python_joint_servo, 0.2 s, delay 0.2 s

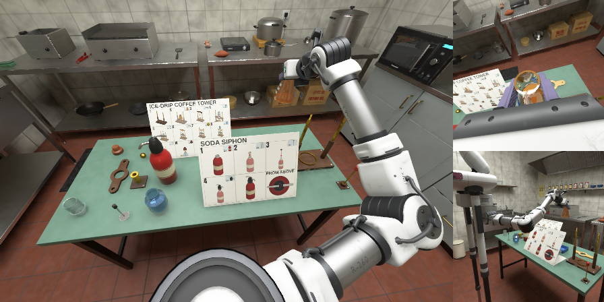R joints 78 86 -58 96 -108 68 17, 834 -305 1223, 84 -4 -55, -5 -100 0, 42. Torso joints 682. Base. Head -7 46. Camera 250 -10 1475, 69 -8 -72, -12 -99 0
arm.servo_j([1.363, 1.499, -1.015, 1.669, -1.889, 1.180, 0.295])
arm.gripper.move(0.042)
torso.move(0.682)
base.move(0.000, 0.000, 0.000)
head.move(-0.122, 0.799)

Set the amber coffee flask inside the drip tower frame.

arm.servo_j([1.470, 1.473, -0.977, 1.562, -1.816, 1.176, 0.117])
arm.gripper.move(0.033)
head.move(-0.124, 0.798)
